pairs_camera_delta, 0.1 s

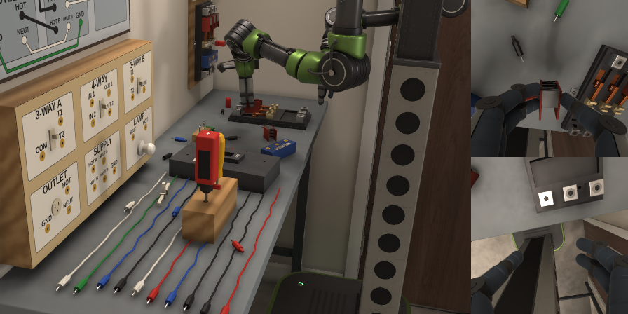R 284 -195 1899, -4 92 38, 36 -34 87, 69, tips 0 -43 145, 12 43 147, -12 42 147. L 39 -177 1838, 9 88 47, 4 -48 88, 23, tips 0 21 145, 12 -19 146, -12 -18 147. Base. Camera 1492, 4 -93 -38

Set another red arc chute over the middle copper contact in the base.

R: position x=+0 y=+0 z=+0 rotation rx=-0.1 ry=+0.0 rz=+0.0 grip=+1 thumb thumb_x=+0 thumb_y=+1 thumb_z=+0 index index_x=+0 index_y=+0 index_z=+0 middle middle_x=+0 middle_y=+0 middle_z=+0 | L: position x=+4 y=-27 z=+79 rotation rx=+0.3 ry=+4.1 rz=+5.8 grip=-15 thumb thumb_x=+0 thumb_y=-9 thumb_z=-3 index index_x=+0 index_y=+7 index_z=-2 middle middle_x=+0 middle_y=+8 middle_z=-3 | base forward=+0 left=+0 turn_left=+0.0
